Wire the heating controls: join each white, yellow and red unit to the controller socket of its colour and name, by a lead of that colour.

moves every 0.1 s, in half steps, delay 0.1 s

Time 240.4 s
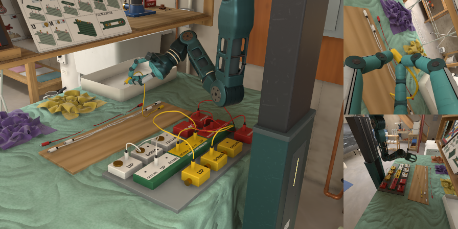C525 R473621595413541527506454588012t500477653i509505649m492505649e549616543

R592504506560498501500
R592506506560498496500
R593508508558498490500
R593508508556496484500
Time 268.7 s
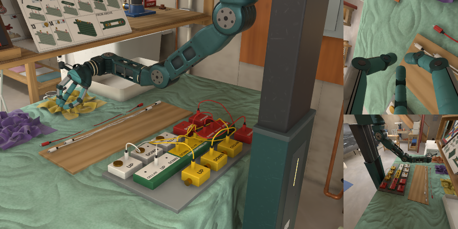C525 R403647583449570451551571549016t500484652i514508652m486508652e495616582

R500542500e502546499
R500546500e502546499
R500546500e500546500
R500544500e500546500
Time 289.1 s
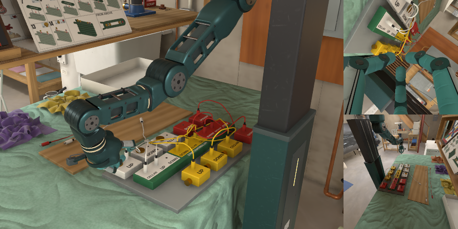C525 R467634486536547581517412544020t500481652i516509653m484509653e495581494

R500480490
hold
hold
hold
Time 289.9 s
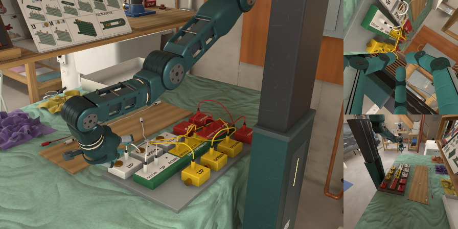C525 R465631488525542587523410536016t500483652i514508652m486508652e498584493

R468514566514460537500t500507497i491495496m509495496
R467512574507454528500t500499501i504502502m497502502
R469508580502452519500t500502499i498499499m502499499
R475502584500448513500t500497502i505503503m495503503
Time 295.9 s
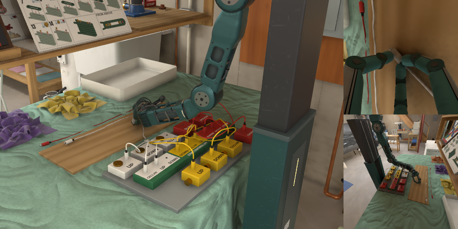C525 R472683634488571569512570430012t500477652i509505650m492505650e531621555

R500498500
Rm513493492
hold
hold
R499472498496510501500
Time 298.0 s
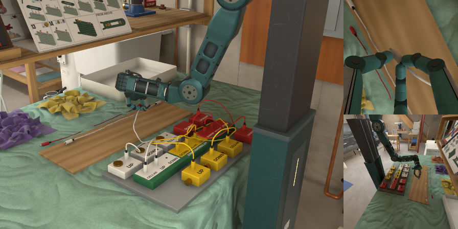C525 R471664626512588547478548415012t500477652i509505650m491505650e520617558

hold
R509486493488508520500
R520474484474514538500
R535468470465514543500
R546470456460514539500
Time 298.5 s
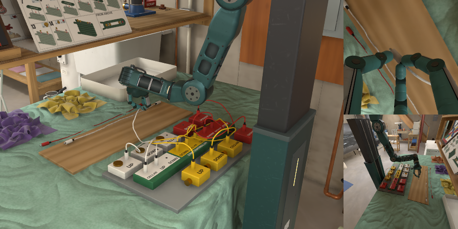C525 R473661624499593536466533412012t500477652i509505650m491505650e528619557

R556474445457512536500
R560476440455508533500
R563478435451504531500
R562482433448504528500
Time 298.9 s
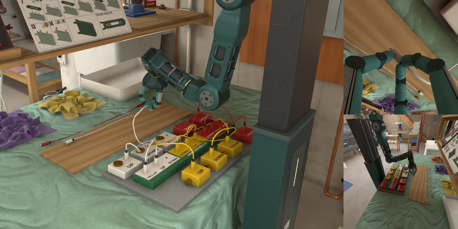C525 R484656611476597507455495411012t500477652i509505650m491505650e540621552

R558492438446502522500
R553504445445500518500
R542520456443500512500
R531536468443502509500
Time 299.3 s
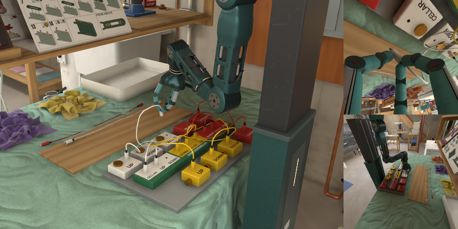C525 R497655596460585467458451424012t500477652i509505650m491505650e545622550

R518550481445504505500
R511554491452506504500
R505536496471504502500
R502514499490502500500
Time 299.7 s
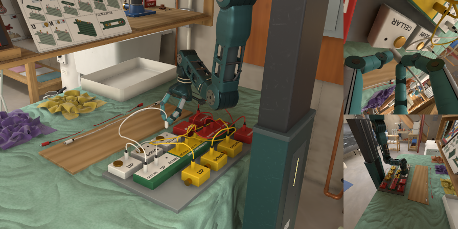C525 R499664593455569444459428444012t500477652i509505650m491505650e543621556

R500500500
hold
hold
R500500500
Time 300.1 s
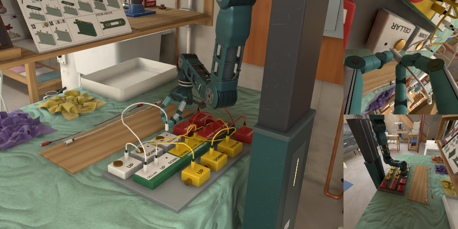C525 R499664593455569443458427446012t500477652i509505650m491505650e543621556

hold
hold
hold
hold
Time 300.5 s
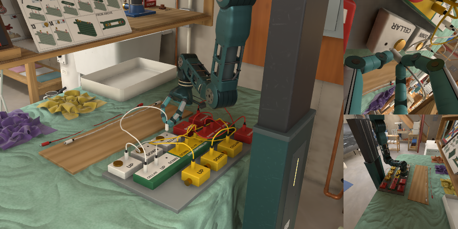C525 R499664593455569443458427445012t500477652i509505650m491505650e543621556

R506504501
R511508504
R508512504
R501510502
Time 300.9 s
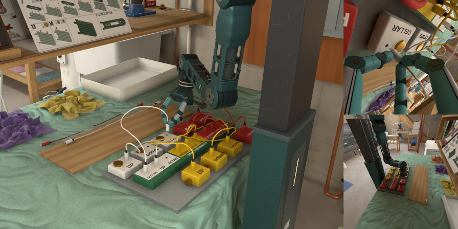C525 R501666593455569443458427445012t500477652i509505650m491505650e543621556

R495510497
R491512495
R492512496
R497512500
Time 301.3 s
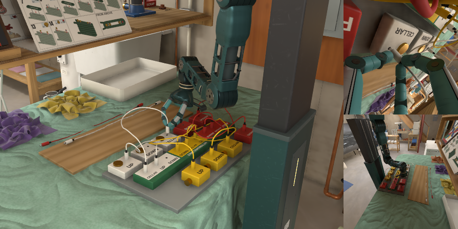C525 R499668593455569443458427445012t500477652i509505650m491505650e543621555

R500516500
R499520498
R499522498
R499524496
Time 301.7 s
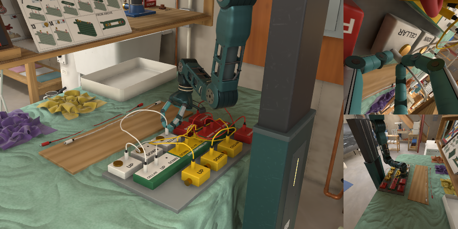C525 R499670593455568443459427445013t500477652i509505650m491505650e543621555

R499522496
hold
hold
hold
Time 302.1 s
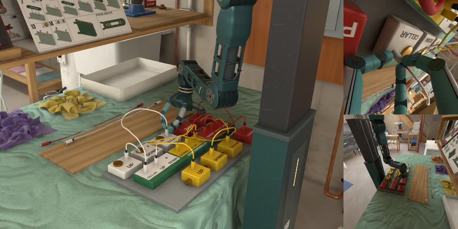C525 R499671593454568443459427446013t500477652i509505649m491505650e543621555

hold
R498516497
R498518497
hold
hold
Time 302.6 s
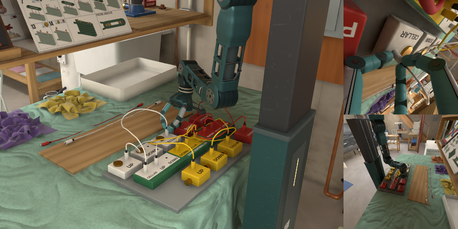C525 R499671593454568443459427446013t500477652i509505649m491505649e543621555

hold
R500506500
R501496502
R500494500
hold
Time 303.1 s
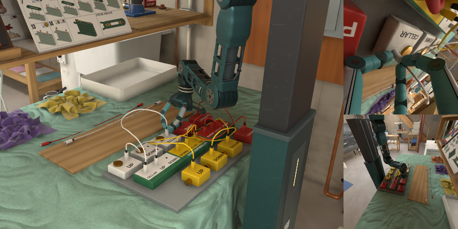C525 R499670593455569443458427446013t500477652i509505650m492505650e543622555

hold
hold
R500500500t500502500i505503503m496503503
R500502500t500505500i508504503m492505503
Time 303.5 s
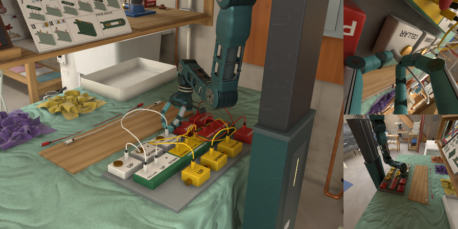C525 R500670593455569443458427445012t500477652i509505650m492505650e543621555

Ri509505503m491505503
R503500500m492505502
R511482514501500502500i502501500m498501500
R520460532504502505500
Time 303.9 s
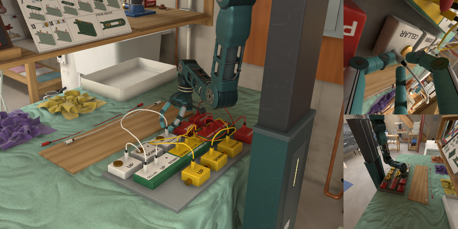C525 R500670593455569443458427445022t500481652i517510653m483510653e543621556

R530438548509504508500
R537426553516506513500i499499500
R539418553526508517500
R541416549533510520500
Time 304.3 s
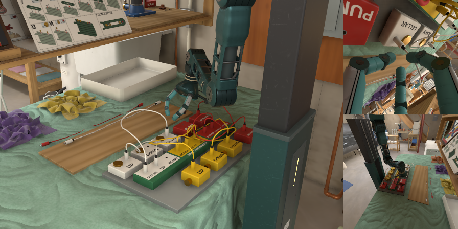C525 R506657603448570451462429440021t500481652i516510653m484510653e544621559

R538418541537510521500
R534420534540510522500
R531422526542508518500
R528428519540508515500
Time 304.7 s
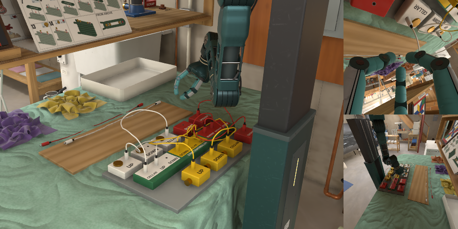C525 R514640612435572475466443425021t500481652i516509653m484509653e547621556

R516456510526506510500
R504484502
hold
hold
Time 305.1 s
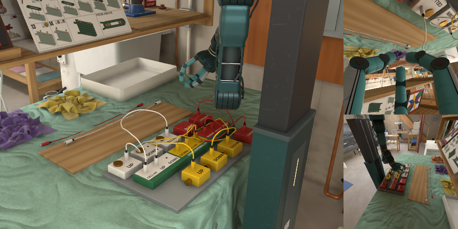C525 R516632614430571489466454418021t500481652i516509653m484509653e547622553

hold
hold
R485494497490514513500t500502499i497498499m503498499
R467488493481530528500t500507497i491495496m509495496
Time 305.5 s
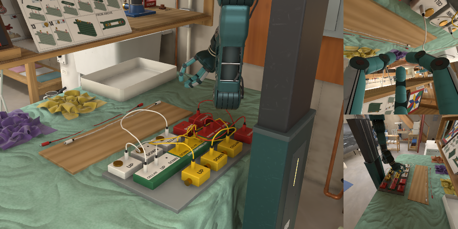C525 R516632614430570489466453419021t500481652i516509653m484509653e547622553

R455486492473536534500t500502499i497498498m503498498
R451490490469534535500t500506498i492495496m508495496
R450494488465532533500t500498501i501501501m499501501
R449496490464530531500t500503499i495497498m505497498
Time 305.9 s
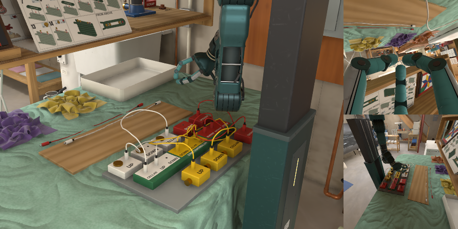C525 R506629613413550496462430440007t500487650i509505649m490506649e547622547

R449494490462528530500t500497502i506503503m495503503
R449494490460528529500
R449494490458526528500t500497502
R449496490457526526500
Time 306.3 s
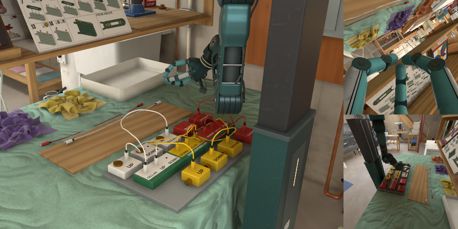C525 R494627611404528505472408473014t500484652i513508652m487508652e547622543

R450496491453524524500
R450496491452522523500
R447496491452522520500
R447494491451520518500
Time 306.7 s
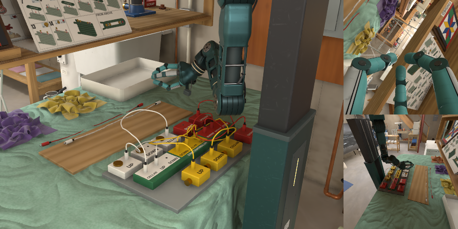C525 R483625609402515514486401510015t500484653i514508652m486508652e548622541

R447494491448518515500
R447494491447518514500
R446494489447516511500
R446494489446516509500
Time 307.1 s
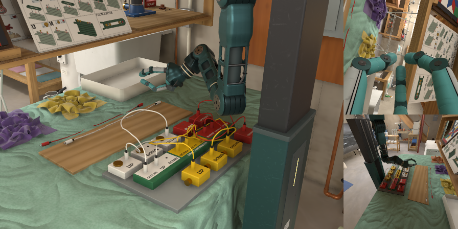C525 R473624607403511522499409542015t500484653i514508652m486508652e548622543

R445494492445514508500
R445494492445512505500
R445494492444512501500
R444494491445510498500
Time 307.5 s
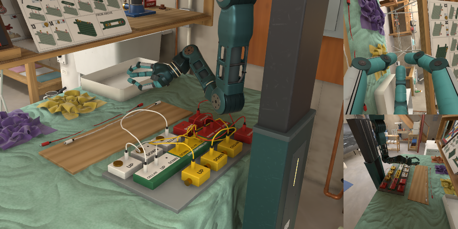C525 R460623605405518526509436576016t500484653i514508652m486508652e546622548

R445494492443510496500
R445492492444508493500
R445494492444506491500
R447494494444506491500
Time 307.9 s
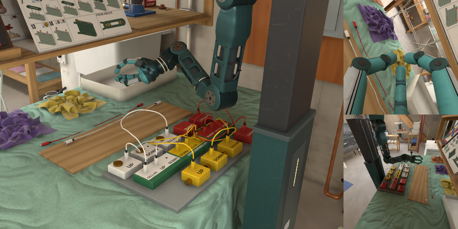C525 R450622604407530523512466593016t500484653i514508652m486508652e539621557

R448494495444506488500
R449492494445504485500
R449492494447502481500
R449494494448502480500
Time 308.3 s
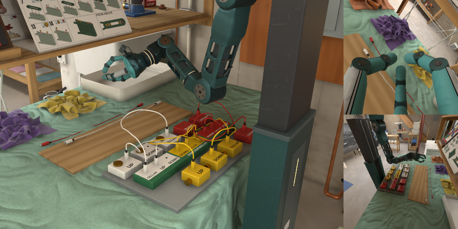C525 R439621602412545511514503599016t500484653i514508652m486508652e530618566

R452494494447500478500
R455494495449500477500
R456492496450500473500
R458492495452500472500
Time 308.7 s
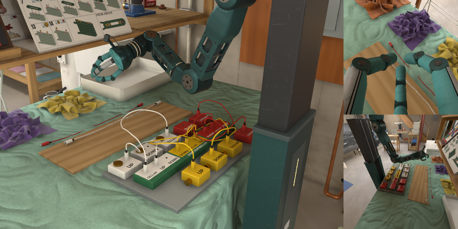C525 R428620600422562489519540589016t500484653i514508652m486508652e519611576

R459494494451500470500
R461496495452500469500
R463494499454502468500
R466494499456502466500
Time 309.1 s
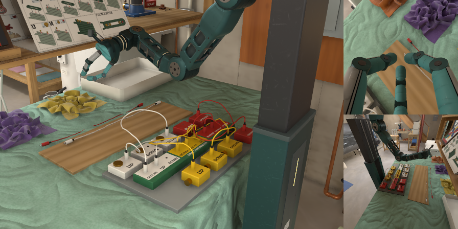C525 R421619599435569469529561574016t500484653i514508652m486508652e508602585

R468496498457504465500
R472496497461504467500
R483498498477504477500
hold
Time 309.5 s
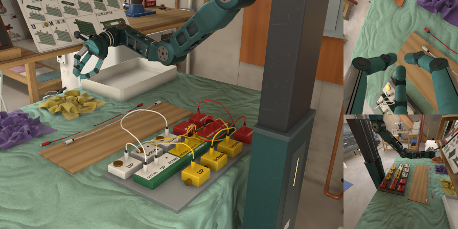C525 R415618598451570449546571553016t500484653i514508652m486508652e499591592

hold
hold
R500502500500500500500
R500510500e500510500
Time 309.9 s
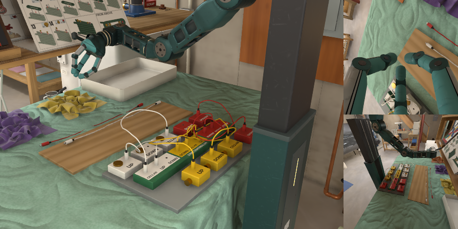C525 R415618598452571449548570552016t500484653i514508652m486508652e499591591

R500520500e500522500
R500532500e502534499
R500540500e500540500
R500548500e500544500
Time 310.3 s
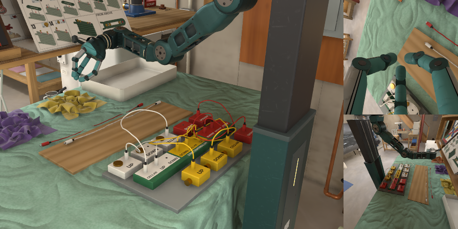C525 R415624598452571448548570552016t500484653i514508652m486508652e499597591

R500554500e500544500
R500552500e500544500
R500546500e500544500
R500544500e500544500
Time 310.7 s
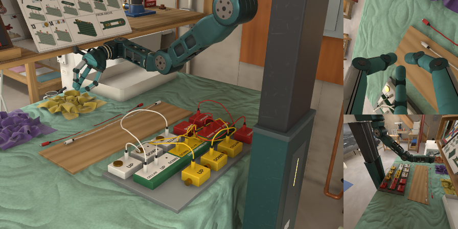C525 R415636598452571448548571552016t500484653i514508652m486508652e499607591

R500544500e500544500
R500544500e500544500
R500540500e500544500
R500542500e500544500
